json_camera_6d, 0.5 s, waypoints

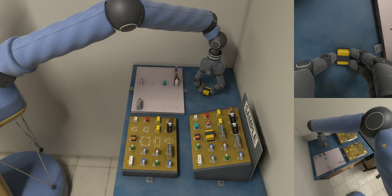R 289 -46 1403, -3 74 67, -89 -32 32, 29, tips 0 -27 177, 15 25 178, -15 25 178. Base. Camera 928, 0 -74 -67
{"arm": {"position": [0.289, -0.046, 1.403], "rotation": [-0.447, 0.593, -0.669, -0.894, -0.318, 0.315], "gripper": 0.029, "thumb": [0.000, -0.027, 0.177], "index": [0.015, 0.025, 0.178], "middle": [-0.015, 0.025, 0.178]}, "base": [0.000, 0.000, 0.000]}

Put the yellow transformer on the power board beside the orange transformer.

{"arm": {"position": [0.289, -0.046, 1.403], "rotation": [-0.446, 0.595, -0.669, -0.895, -0.321, 0.311], "gripper": 0.013, "thumb": [0.000, -0.022, 0.175], "index": [0.015, 0.022, 0.177], "middle": [-0.015, 0.022, 0.177]}, "base": [0.000, 0.000, 0.000]}
